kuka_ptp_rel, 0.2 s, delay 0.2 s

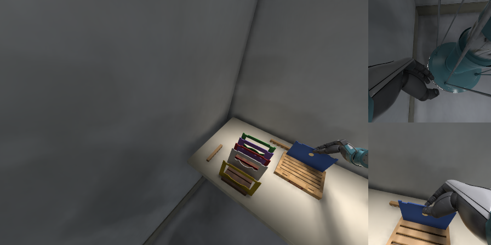R joints 42 51 -30 51 65 -32 37, 616 -541 907, 41 38 -83, 72 -70 3, 0, tips 15 38 125, 16 55 126, 6 45 64. L joints -38 31 -19 89 40 -34 6, -1 238 612, -60 -28 -75, -80 14 58, 26, tips 15 -26 124, 22 -67 125, 4 -67 125. Torso joints 360. Base. Camera 134 12 1424, 75 11 -66, 14 -99 0

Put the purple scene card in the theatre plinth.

R: GRIP(9.7)
R: SET_thumb({thumb_x 0.2, thumb_y -4.8, thumb_z -0.1})
R: SET_index({index_x 0.0, index_y 3.5, index_z -0.1})
R: SET_middle({middle_x 0.0, middle_y -2.0, middle_z 3.4})
L: GRIP(25.6)
